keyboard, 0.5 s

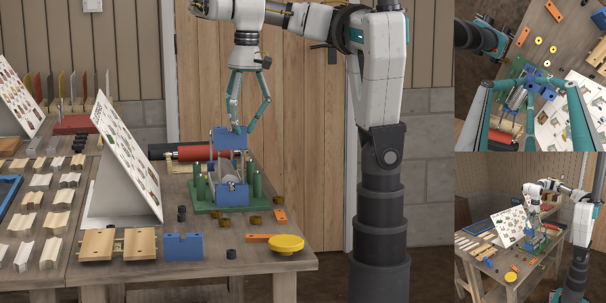R 26 385 1792, -7 100 -1, -99 -7 -11, 22, tips 0 -16 199, 16 10 199, -16 10 199. Base. Camera 588, -1 24 97, 100 2 0

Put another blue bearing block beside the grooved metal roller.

> f11 x15
